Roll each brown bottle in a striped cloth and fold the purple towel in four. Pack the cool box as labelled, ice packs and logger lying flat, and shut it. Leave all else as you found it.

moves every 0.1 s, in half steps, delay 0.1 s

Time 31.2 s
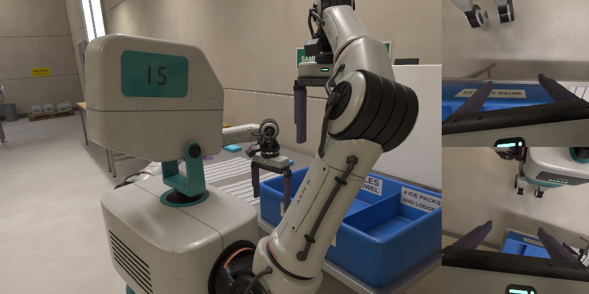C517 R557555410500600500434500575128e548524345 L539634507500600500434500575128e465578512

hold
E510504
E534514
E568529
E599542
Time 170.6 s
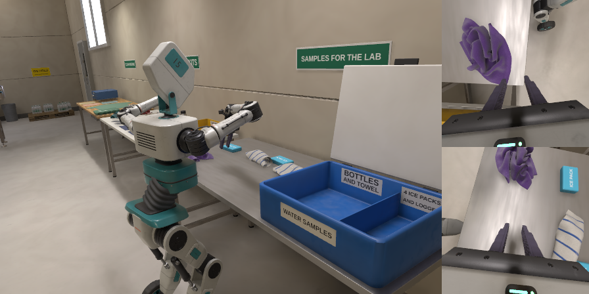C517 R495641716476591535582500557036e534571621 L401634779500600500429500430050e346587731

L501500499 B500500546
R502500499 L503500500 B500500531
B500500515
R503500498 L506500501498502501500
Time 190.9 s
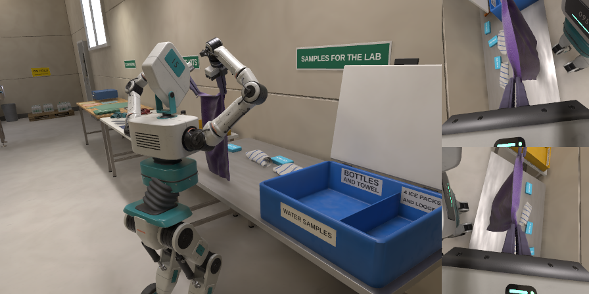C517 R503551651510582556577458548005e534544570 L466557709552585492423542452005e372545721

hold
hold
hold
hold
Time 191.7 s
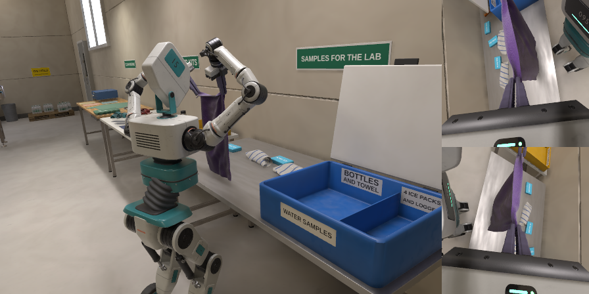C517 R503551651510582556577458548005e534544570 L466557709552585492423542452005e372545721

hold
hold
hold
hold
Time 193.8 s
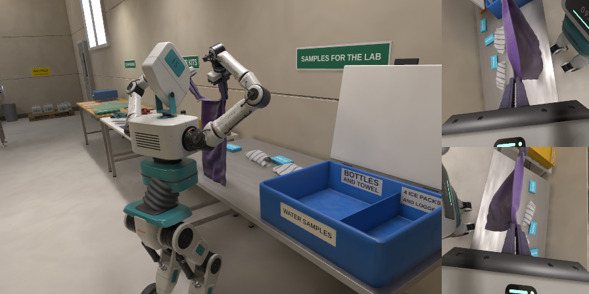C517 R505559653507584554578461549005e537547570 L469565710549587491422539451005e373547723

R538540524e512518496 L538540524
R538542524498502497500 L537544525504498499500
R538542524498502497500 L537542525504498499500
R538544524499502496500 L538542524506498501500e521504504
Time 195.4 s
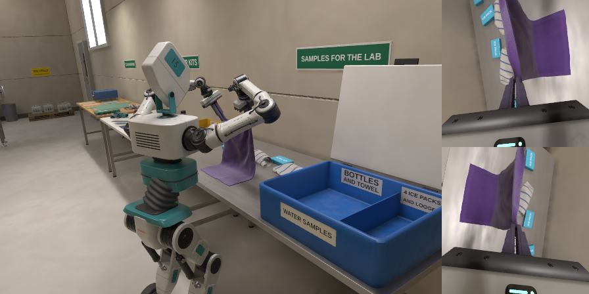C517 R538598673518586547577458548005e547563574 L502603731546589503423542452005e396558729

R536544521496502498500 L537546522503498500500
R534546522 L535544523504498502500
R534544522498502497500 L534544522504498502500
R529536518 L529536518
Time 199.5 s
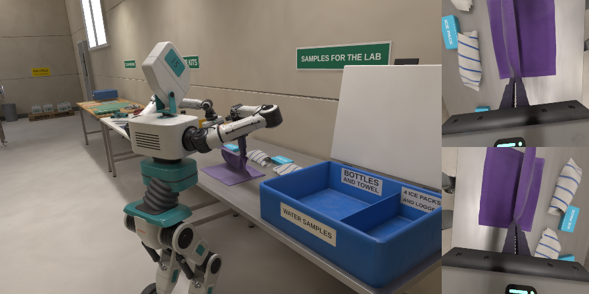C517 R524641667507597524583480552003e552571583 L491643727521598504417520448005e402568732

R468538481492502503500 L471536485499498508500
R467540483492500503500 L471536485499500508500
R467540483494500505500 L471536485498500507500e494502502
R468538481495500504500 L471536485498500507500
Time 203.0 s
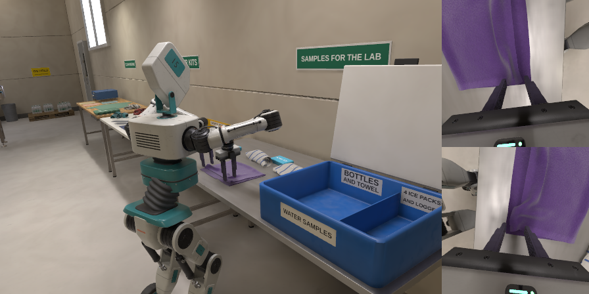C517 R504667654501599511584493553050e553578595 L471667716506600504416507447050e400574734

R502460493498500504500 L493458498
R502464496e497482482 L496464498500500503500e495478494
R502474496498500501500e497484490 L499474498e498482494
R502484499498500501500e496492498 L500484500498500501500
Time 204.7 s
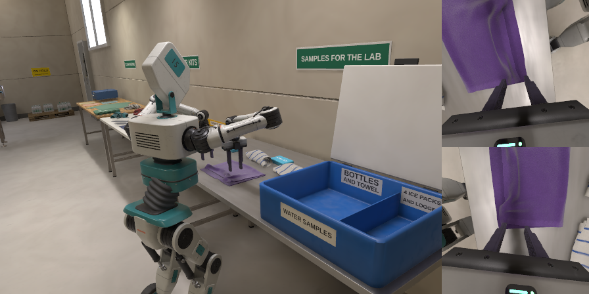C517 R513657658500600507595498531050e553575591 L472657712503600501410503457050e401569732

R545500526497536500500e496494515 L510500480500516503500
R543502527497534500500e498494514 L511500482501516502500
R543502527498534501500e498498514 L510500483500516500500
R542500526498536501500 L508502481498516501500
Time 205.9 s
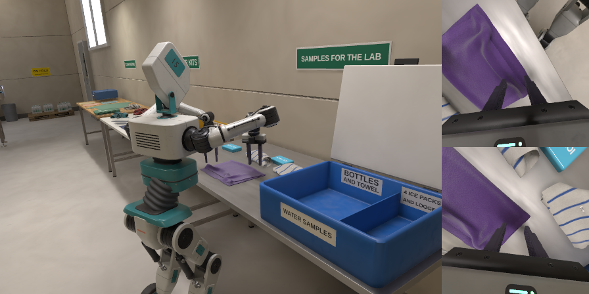C517 R541657675500600500589500454050e551575602 L478658699500600500400500494050e412571729

R511506512500520500500 L522508463500530500500
R503506508500516500500 L524510459500534500500e537504482
R499508506502516499500 L526510455500534500500e537504479
R496508505502516499500 L526510455500534500500e539508478
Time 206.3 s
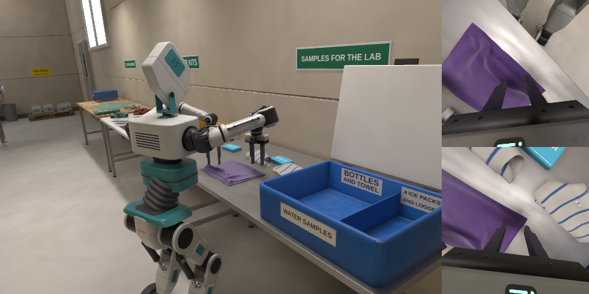C517 R544659678500600499580500439050e551576605 L483659691500600500401500515050e420572726

R496508505500514500500 L526510455500534500500
R496508505500514500500 L526510455499536498500
R498508504500514500500 L526512455499536498500
R498508504500514500500 L526512455500534500500
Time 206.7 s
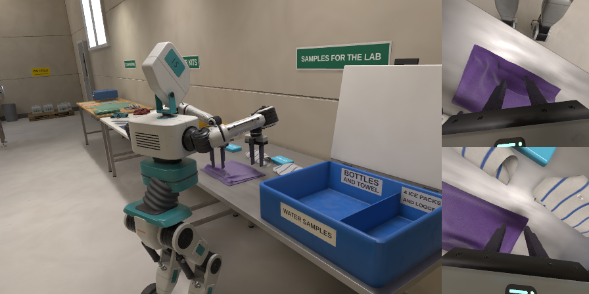C517 R544660679500600500572500431050e551576606 L488662681500600500409500541050e428574721

R496508505500514500500 L527512457500534500500
R496508505500514500500e496494508 L527510457500536500500
R496508505500514500500 L526510455500536500500
R496506505500514500500 L527512452499534498500
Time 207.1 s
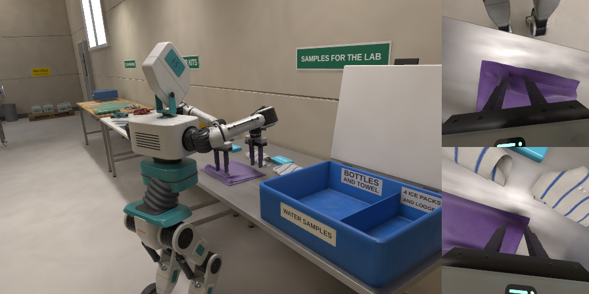C517 R543662680500600500564500423050e550576608 L494664671500600500423499564050e436578714

R496508505500514500500 L526512455499534498500
R498506504500512500500 L522508466500528500500
R500504503500510500500 L515506474500520500500
R498504501500506500500 L510504483499514498500
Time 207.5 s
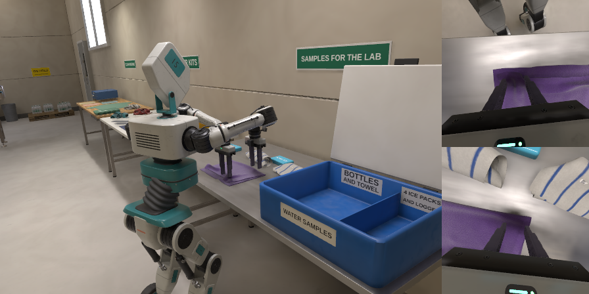C517 R542664681500600500556500417050e550576609 L500666662499600500441500581050e443581707

L506502491499508498500
L503500498
L502500499
hold
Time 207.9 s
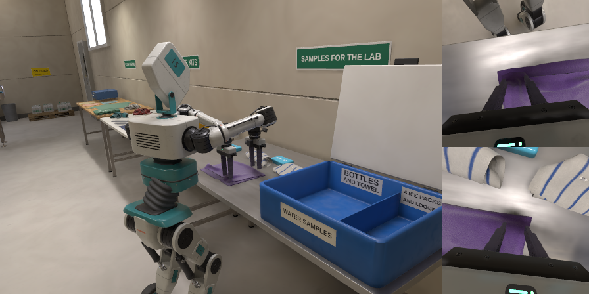C517 R542664681500600500554500416050e550577609 L501667659500600500447500585050e445582706

R500500500500502500500
hold
hold
R500506500 L500504500
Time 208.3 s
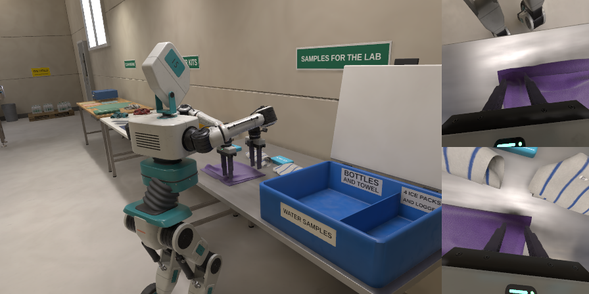C517 R542664681500600500553500415050e550577609 L501667659500600500447500585050e445582706

R501512502 L500510500
R503520500 L502516499
R503526500 L503520498
R503530500 L503522498
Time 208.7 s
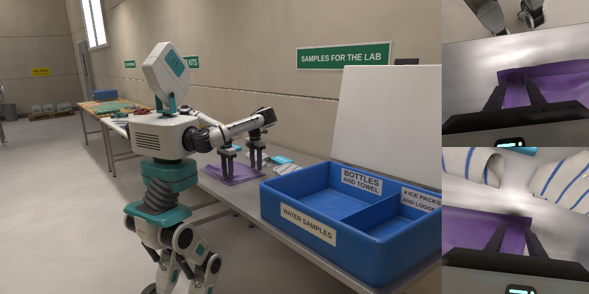C517 R543667681500600499553500415050e550578610 L501669659500600500447500585050e445583706

R503528498 L503522498
R503524498 L503518500
R502518499 L502512499
R500512500 L502510499
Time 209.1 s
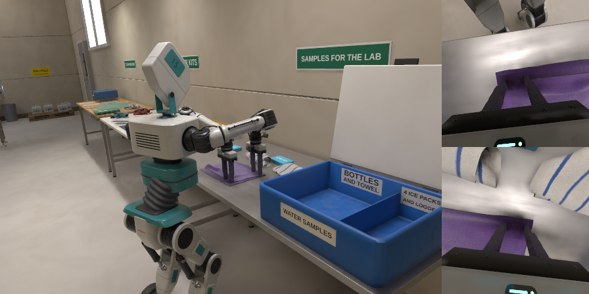C517 R543673681500600500553500415050e550581611 L502673659500600500447500585050e446586705

hold
R502508499
L500508500500500500500
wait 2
R500506500500500500497 L502508499500500500497
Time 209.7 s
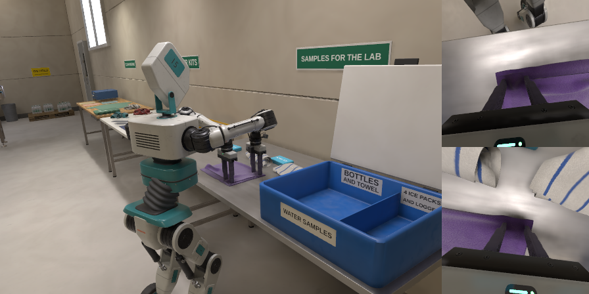C517 R543674681500600500553500415050e550581611 L502674659500600500447500585050e446586704

hold
hold
L500508500
R502506499500500500497
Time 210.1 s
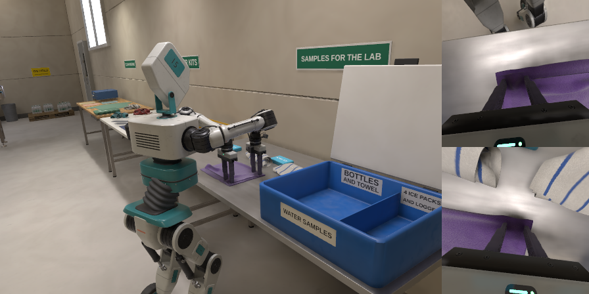C517 R543673681500600500553500415048e550581611 L502674659500600501447499585050e446586704

L500508500498500501497
R502506499498500501497
L500508500500500500497
R502506499500500500497
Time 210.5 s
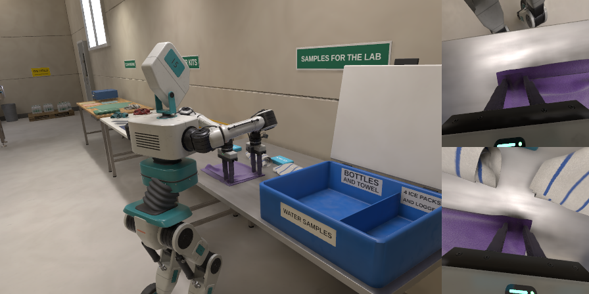C517 R543673681500600500553500415042e550581611 L502674659500600501447499585045e446586704

L500508500497500500497
R502506499500500500497
L498508501500500500497
R502506499500500500497
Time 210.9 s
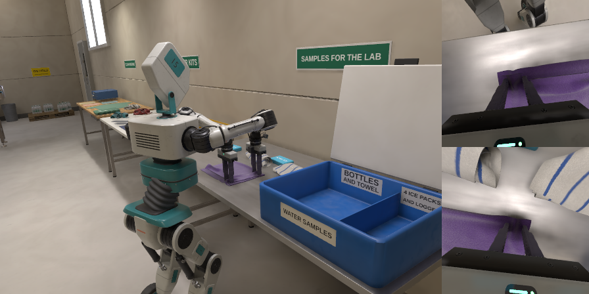C517 R543673681500600500553500415037e551581611 L502673659500600500447500585040e446586704

L500508500500500500497
R502506499498500501497
L500508500498500501497
R500508500500500500497
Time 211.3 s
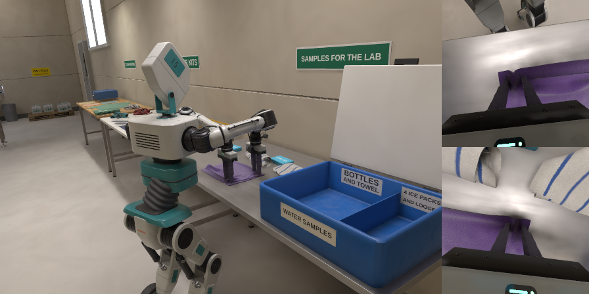C517 R543673681500600500553500415032e551581611 L502673659500600501446500584033e446586704

L497508500498500501497
R502506499500500500497
L500508500500500500497
R500506497498500501497
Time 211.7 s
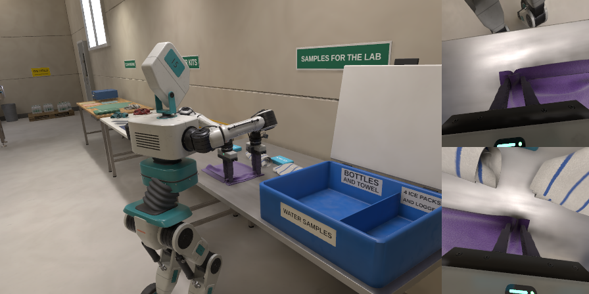C517 R543673681500600500553500415027e551581611 L502673659500600500447500585031e446586704

L500508500500500500497
R502508499500500500497
L497508500498500501497
R502506499498500501497
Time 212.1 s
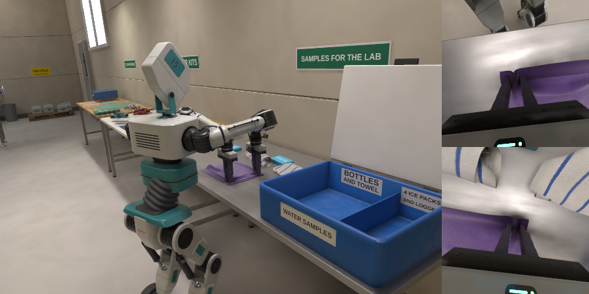C517 R543673681500600500553500415023e551581611 L502673659500600501446500584027e446586704

L498508501498500501497
R500508500500500500497
L499508498500500500497
R500506497500500500497
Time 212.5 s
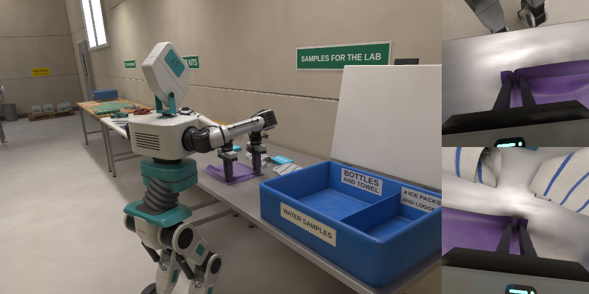C517 R543673681500600500553500415020e551581611 L502673659500600500447500585023e446586704

L497508500498500501497
R502508499498500501497
L500508500498500501497
R502508499500500500497
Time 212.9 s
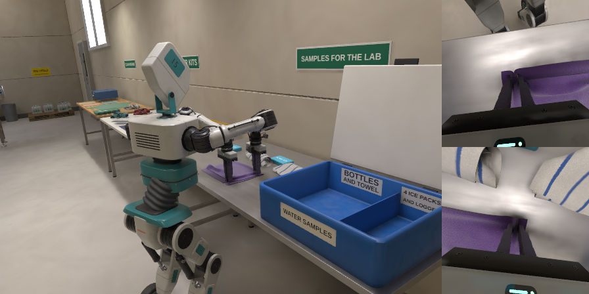C517 R543673681500600500553500415018e551581611 L502673659500600500446500584019e446586705

L497508500501500502497
R500506497499500498497
L497508500500500500497
R502508499498500501497
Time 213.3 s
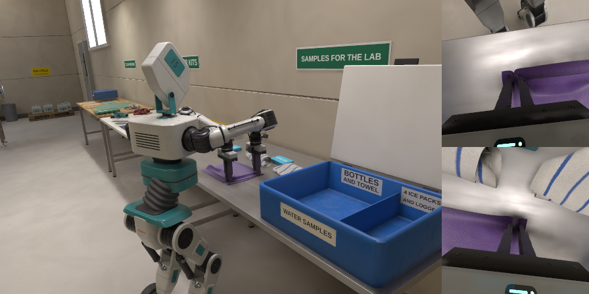C517 R543673681501600501553500415016e551581611 L502674659500600501446500584017e446586704

hold
L499508498500502503497
hold
L497508500498500501500
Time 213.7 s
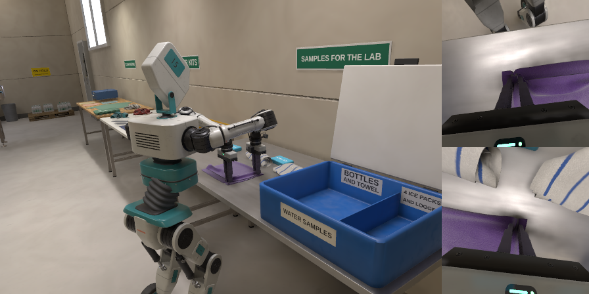C517 R543673681500600500553500415016e551581611 L502674659500600501447500585017e446586704

hold
hold
R500508497500500500493 L499508498498500501493
hold
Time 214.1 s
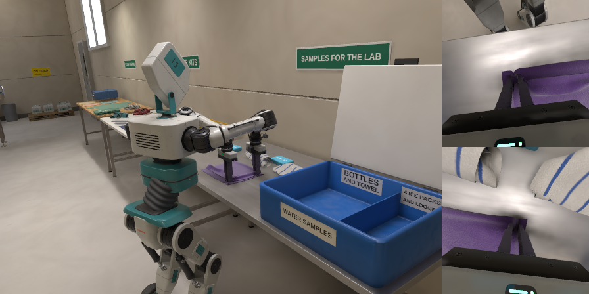C517 R543673681500600500553500415016e550581611 L502674659501600500447500585016e446586704

hold
hold
L497508500501500502494
R502508499498500501494
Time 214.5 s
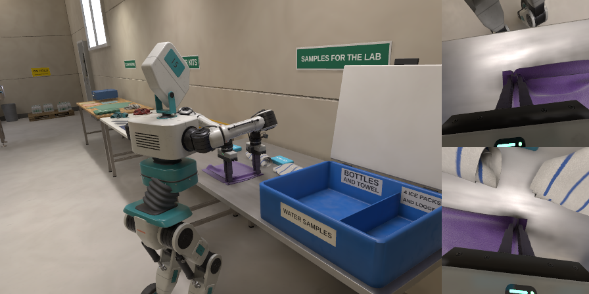C517 R543673681500600501553500415013e551581610 L502674659500600500447500585015e446586705

hold
L498508501498500501500
hold
R502508499500500500495
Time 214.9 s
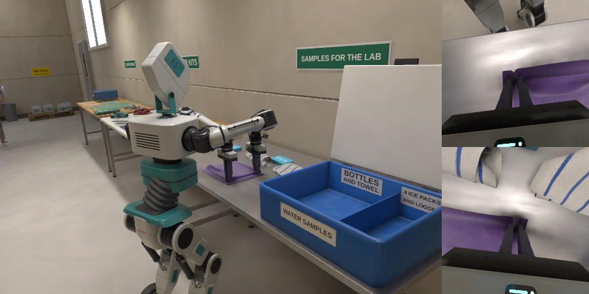C517 R543673681500600500553500415012e551581611 L502674659500600500447500585014e446586704

hold
R502506499 L497506500
R502494499 L498496501497500500500
R500480500501500502500 L497480502496500498500
R496460505502500503500 L495460504495500496500
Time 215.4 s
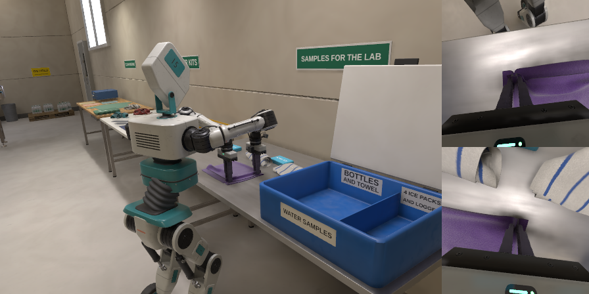C517 R543673681500600500553500415011e551581610 L502673659501600499447501585014e446586705

R495444506505500504500 L495446504492500496500e479468521
R496438508505500504500 L495440506492500496492
R496440508505500504500 L495440506492500496500
R496440508505500504500 L496440505491500494500
